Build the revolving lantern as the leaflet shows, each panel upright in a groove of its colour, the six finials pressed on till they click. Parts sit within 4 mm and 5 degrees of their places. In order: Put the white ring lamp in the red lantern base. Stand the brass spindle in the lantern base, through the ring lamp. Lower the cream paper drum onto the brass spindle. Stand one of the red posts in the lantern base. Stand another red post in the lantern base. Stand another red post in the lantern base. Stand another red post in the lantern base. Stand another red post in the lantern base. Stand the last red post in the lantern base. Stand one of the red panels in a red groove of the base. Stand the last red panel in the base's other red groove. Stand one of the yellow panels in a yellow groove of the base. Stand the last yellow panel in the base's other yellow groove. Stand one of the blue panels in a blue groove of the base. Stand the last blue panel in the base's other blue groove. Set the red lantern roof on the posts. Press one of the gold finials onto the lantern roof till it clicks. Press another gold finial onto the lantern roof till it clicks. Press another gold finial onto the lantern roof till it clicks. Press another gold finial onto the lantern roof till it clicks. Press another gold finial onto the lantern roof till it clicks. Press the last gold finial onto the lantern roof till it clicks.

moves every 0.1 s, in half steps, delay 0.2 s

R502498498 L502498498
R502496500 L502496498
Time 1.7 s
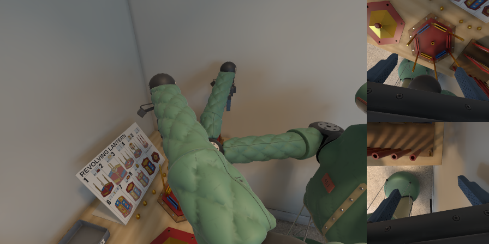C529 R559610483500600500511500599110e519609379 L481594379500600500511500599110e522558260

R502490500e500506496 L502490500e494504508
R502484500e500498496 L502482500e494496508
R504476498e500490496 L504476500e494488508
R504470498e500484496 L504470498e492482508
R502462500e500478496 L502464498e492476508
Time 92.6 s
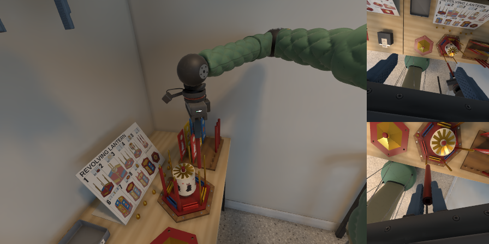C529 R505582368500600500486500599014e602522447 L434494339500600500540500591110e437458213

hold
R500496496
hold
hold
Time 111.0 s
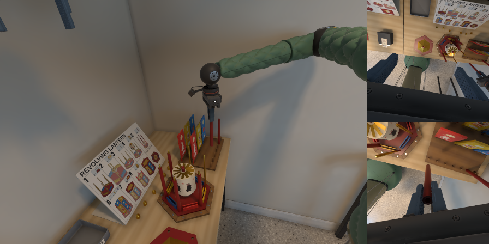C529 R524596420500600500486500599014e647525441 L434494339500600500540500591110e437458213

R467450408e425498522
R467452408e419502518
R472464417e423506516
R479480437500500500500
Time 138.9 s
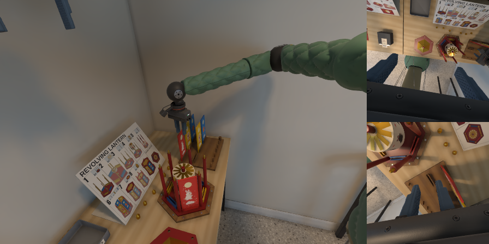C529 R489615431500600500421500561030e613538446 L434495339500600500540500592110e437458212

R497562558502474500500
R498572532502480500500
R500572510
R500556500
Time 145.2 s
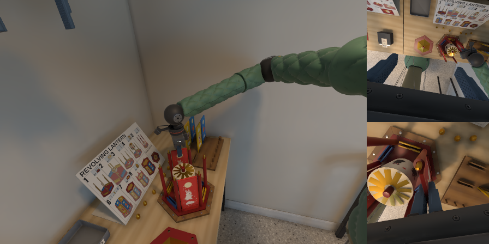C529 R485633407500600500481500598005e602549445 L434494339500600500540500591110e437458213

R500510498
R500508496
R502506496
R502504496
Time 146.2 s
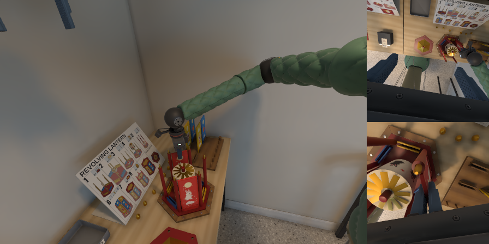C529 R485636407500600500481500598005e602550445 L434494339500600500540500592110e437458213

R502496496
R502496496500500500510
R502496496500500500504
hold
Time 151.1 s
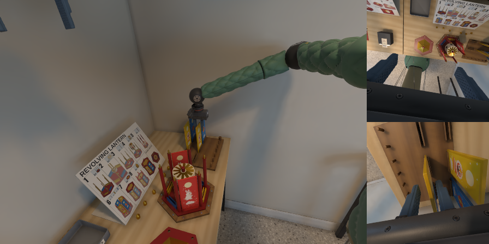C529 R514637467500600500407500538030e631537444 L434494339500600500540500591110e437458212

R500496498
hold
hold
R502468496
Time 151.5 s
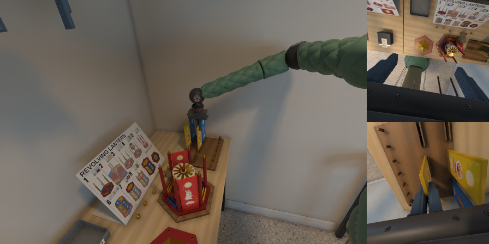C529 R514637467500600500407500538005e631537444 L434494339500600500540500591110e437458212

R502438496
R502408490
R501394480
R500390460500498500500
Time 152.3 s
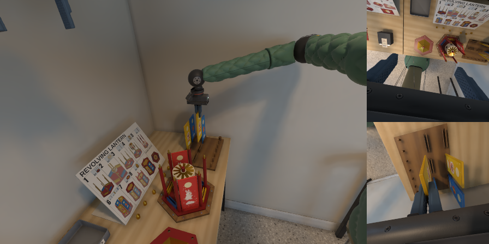C529 R514609458500600501407500537005e638530443 L434494339500600500540500592110e437458212

R501430402
R501438400500498500500e486494505
R501440396e482494505
R501444394
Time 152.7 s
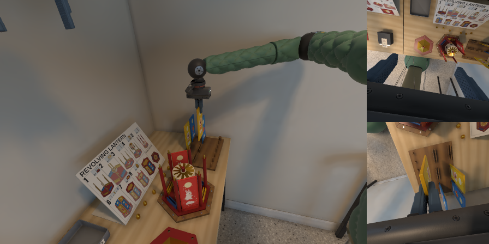C529 R514592437500600500407499536005e641527443 L434494339500600500540500592110e437458212

R501450392
R501456390498498498500
R500460386
R500468384500498500500
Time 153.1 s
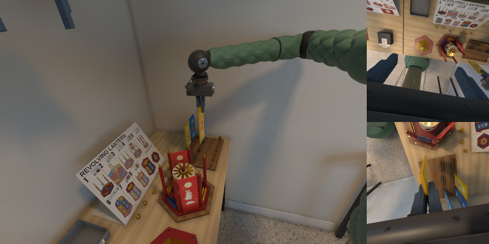C529 R514582416500600501406500535005e638527443 L434494339500600500540500592110e437458212

R502476384500498500500
R502490386
R502504388498498500500e435516511
R501524406498498500500e443518509
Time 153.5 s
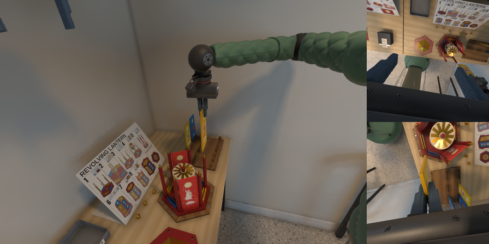C529 R514578393500600501406500534005e629529445 L434494339500600500540500592110e437458213

R501544432e456520506
R502570460
R501590480
R502604492
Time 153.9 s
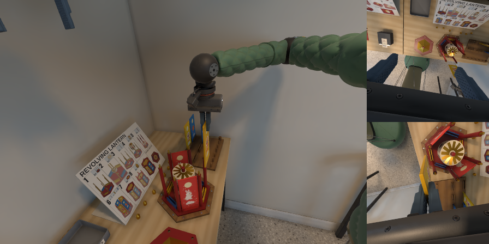C529 R514587378500600500406500533005e620532446 L434495339500600500540500591110e437458213

R502610496
R500608498
R498602498
R494580498e480526499
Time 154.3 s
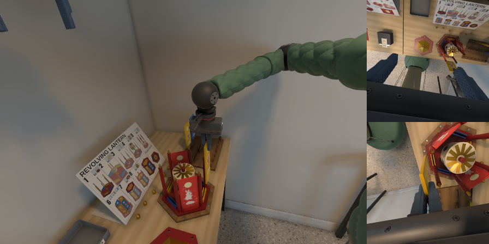C529 R514610378500600500406500533005e619540446 L434494339500600500540500591110e437458213

R488560501
R480540503
R478536505
R484528505
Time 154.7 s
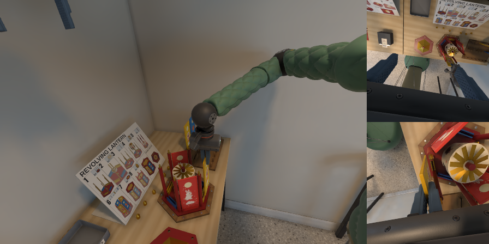C529 R512623378500600500406500533005e617543445 L434494339500600500540500592110e437458213

R490524501
R496512498
hold
hold
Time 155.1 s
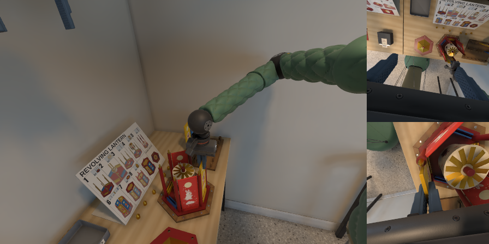C529 R509630379500600500406500533005e613547445 L434494339500600500540500591110e437458213

hold
R500500498
R500504498500498500500
R500508498
R500508498
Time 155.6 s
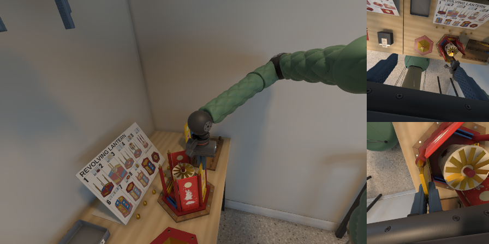C529 R509630379500600500405500532005e613547445 L434494339500600500540500592110e437458213

R502508498
R502508498
R502508496
R500510496
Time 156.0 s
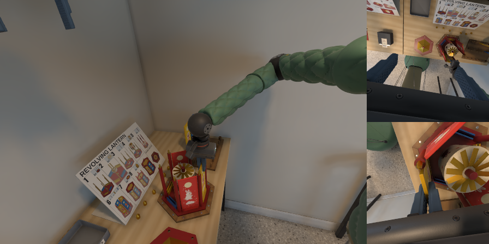C529 R509633380500600500405500532005e613548445 L434494339500600500540500591110e437458213

R500510496
R500508498
R502508498
R502506496
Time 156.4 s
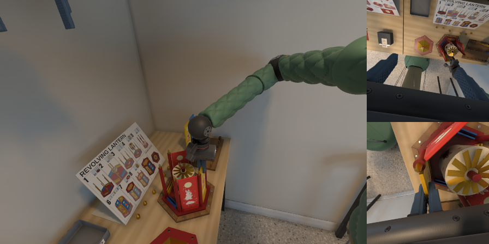C529 R509635379500600500405500532005e612549445 L434494339500600500540500591110e437458213

R502504496
hold
hold
hold
R500500498500500500510
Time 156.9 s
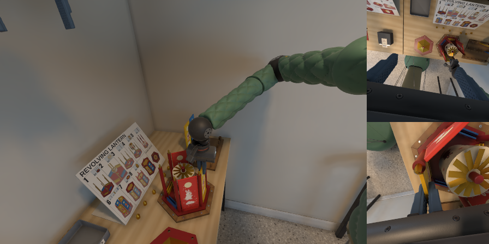C529 R509636379500600500405500532005e612549445 L434494339500600500540500591110e437458213

R500500498500500500504
hold
hold
hold
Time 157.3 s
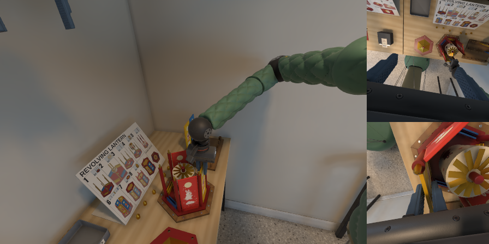C529 R509637380500600500405500532014e612550445 L434494339500600500540500591110e437458213

hold
R502492496
R502484496
R500476498
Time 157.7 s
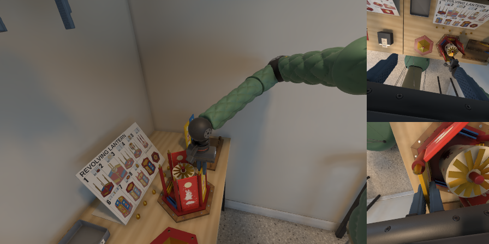C529 R509636379500600500405500532008e612550445 L434494339500600500540500591110e437458213

R500474498
R502474498
R502474496
R502474498
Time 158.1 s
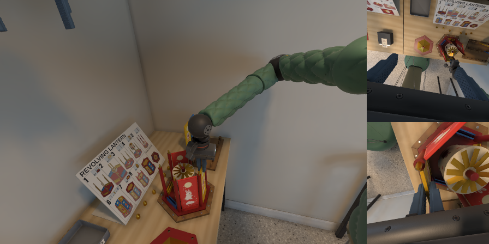C529 R509632379500600500405500532008e613548445 L434494339500600500540500591110e437458213

R500472498
R500470498
R500466496
R502468496
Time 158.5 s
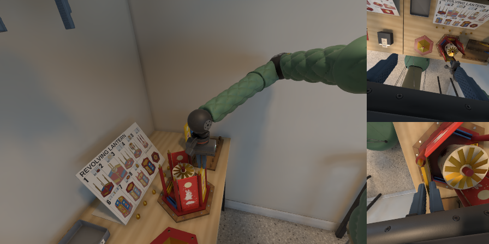C529 R509627380500600500405500532008e613546445 L434494339500600500540500591110e437458213

R502480496
hold
hold
R500496498
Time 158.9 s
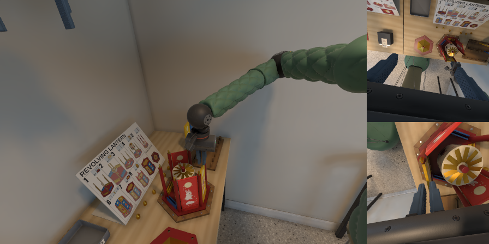C529 R509623379500600500405500532008e614545445 L434494339500600500540500591110e437458213

hold
R500490498500500500522
R502476498
R500468510
R496472536e508480502
R493480564500502500500
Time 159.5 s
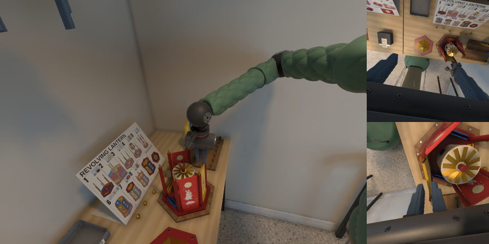C529 R509620380500600500405500532025e614545445 L434494339500600500540500591110e437458213

R490482588
R489482598500502500500
R489482604502502500500
R487482605
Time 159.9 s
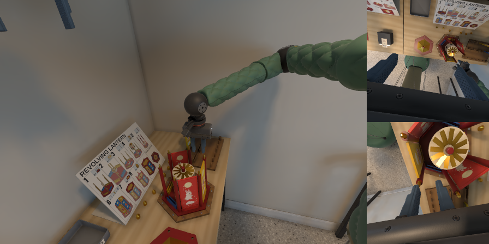C529 R507617394500600499406500533030e619540446 L434494339500600500540500592110e437458213

R487486603502502500500
R487486603
R487488605
R489492604500502500500
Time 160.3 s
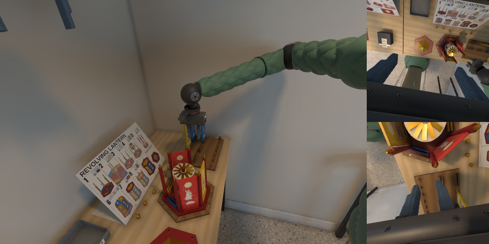C529 R503614419500600500406500534030e626536445 L434494339500600500540500592110e437458212

R489494606e484494503
R487498603e482500503
R487500607502502502500e476508503
R489508604e472514503
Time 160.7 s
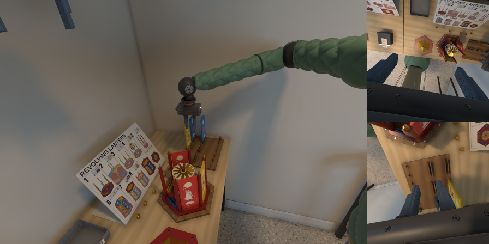C529 R500613442500600499406500535030e626535445 L434494339500600500540500591110e437458212

R489516602502502500500e462514504
R487526597
R488540585502502500500
R493554570
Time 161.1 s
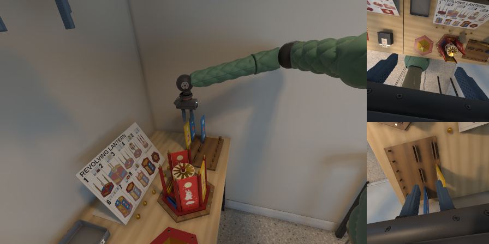C529 R498617463500600499407500536030e622536446 L434494339500600500540500591110e437458212

R496566542
R499570520
R500564504
R500544498
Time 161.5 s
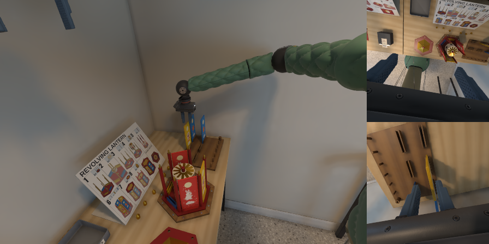C529 R496630474500600500407500537030e617541446 L434494339500600500540500591110e437458212

R500520496
hold
R502496496
hold
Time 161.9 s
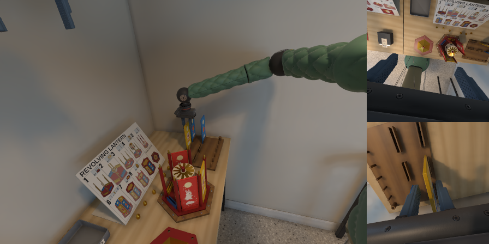C529 R496637474500600500407500537030e615543446 L434494339500600500540500591110e437457212

R502496498500502500470
hold
hold
hold
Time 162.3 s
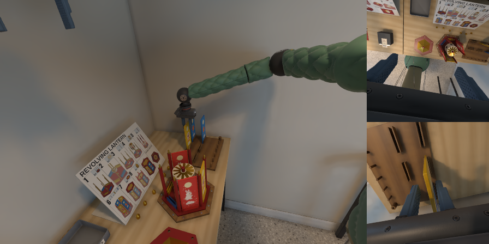C529 R496637474500600500407500538024e615543446 L434494339500600500540500592110e437458212

hold
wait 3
R500468496
R500440494
R497426488
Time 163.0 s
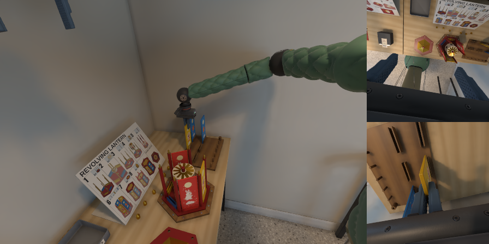C529 R496637474500600500407500538005e615543446 L434494339500600500540500591110e437458212

R493428476500498500500e486486503
R482428455e482488503
R473420435500498500500e478492503
R470418420e474496503
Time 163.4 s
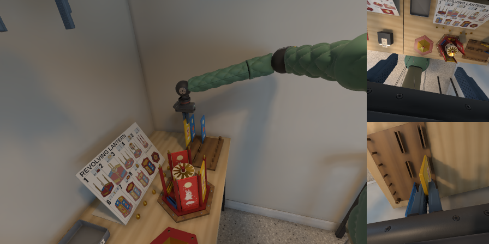C529 R495623471500600500407500537005e617538446 L434494339500600500540500591110e437458212

R468418418500498500500e466490504
R466418414e460492504
R466420414
R468424412
